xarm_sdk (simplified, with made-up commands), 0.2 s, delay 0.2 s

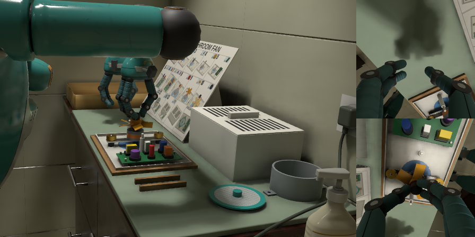R 406 32 107, 0 0 -100, -97 -25 0, 12, tips 0 -17 145, 12 10 146, -12 15 147. L 405 248 85, 0 0 -100, 83 -56 0, 33, tips 0 26 146, 12 -25 147, -12 -25 147. Base. Camera 128 -963 362, 36 90 -25, 93 -35 6
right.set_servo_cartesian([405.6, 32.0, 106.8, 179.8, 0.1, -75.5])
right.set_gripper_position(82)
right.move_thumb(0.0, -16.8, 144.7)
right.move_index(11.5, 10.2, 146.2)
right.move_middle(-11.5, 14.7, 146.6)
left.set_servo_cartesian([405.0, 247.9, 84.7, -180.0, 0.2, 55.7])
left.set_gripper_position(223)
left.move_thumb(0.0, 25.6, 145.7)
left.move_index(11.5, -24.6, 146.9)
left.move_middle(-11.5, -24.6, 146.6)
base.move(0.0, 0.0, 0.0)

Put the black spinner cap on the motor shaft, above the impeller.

right.set_servo_cartesian([405.4, 33.0, 103.6, 179.8, 0.2, -75.6])
right.set_gripper_position(0)
right.move_thumb(0.0, -9.7, 142.0)
right.move_index(11.5, 4.9, 144.4)
right.move_middle(-11.5, 7.8, 144.4)
left.set_servo_cartesian([405.2, 247.7, 84.7, -179.9, 0.3, 55.6])
left.set_gripper_position(227)
left.move_thumb(0.0, 25.7, 145.7)
left.move_index(11.5, -24.7, 146.8)
left.move_middle(-11.5, -24.9, 146.5)
